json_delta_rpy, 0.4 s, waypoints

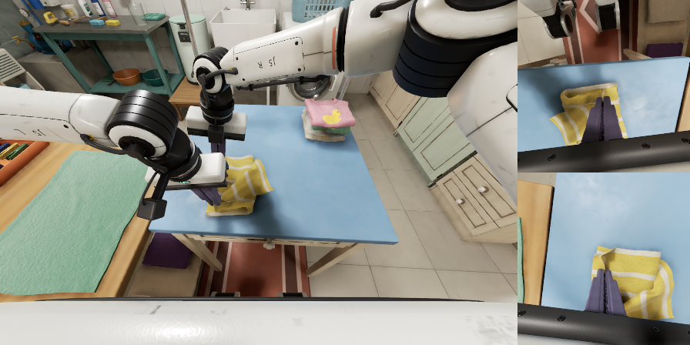R 484 118 844, 4 17 -98, 2 -99 -17, 3. L 357 111 846, 15 -9 -98, -1 100 -10, 3. Base. Head 0 52. Camera 145 0 1229, 61 0 -79, 0 -100 0

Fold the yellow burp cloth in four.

{"right": {"position": {"x": 0.7, "y": 4.9, "z": -9.1}, "rotation": {"roll": 0.0, "pitch": 0.0, "yaw": 0.5}, "grip": 0.00}, "left": {"position": {"x": -4.7, "y": 5.1, "z": -9.8}, "rotation": {"roll": -1.0, "pitch": 0.5, "yaw": 0.5}, "grip": 0.00}}
